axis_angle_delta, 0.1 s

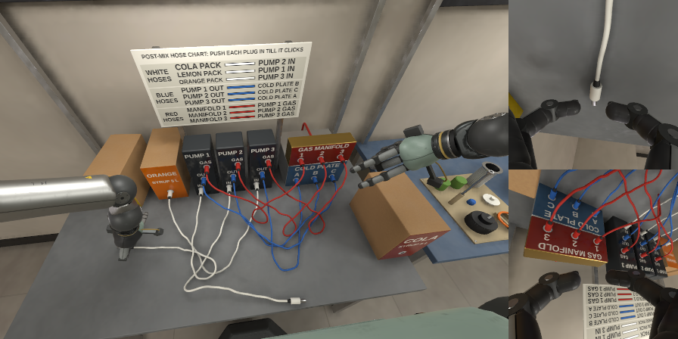R 491 -391 330, 54 38 -75, -57 82 0, 25, tips 0 -22 129, 23 102 129, 0 20 130, -23 103 129. L 467 370 52, 13 38 -92, -99 10 -10, 26, tips 0 22 129, 23 -101 130, 0 -21 131, -23 -103 129. Base. Camera 132 -11 738, 66 -8 -75, -13 -99 0

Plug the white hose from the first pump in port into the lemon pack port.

right position: 0.0 0.0 0.0; gripper: 2.5; thumb: 0.0 0.0 0.0; index: 0.0 0.0 0.0; middle: 0.0 0.1 0.0; ring: 0.0 0.0 0.0
left position: 0.1 0.3 -2.3; rotation: 0.13 0.19 0.97 0.4; gripper: 1.7; thumb: 0.0 -0.3 0.0; index: 0.0 -0.1 -0.1; middle: 0.0 0.5 0.0
base: 0.0 0.0 0.0
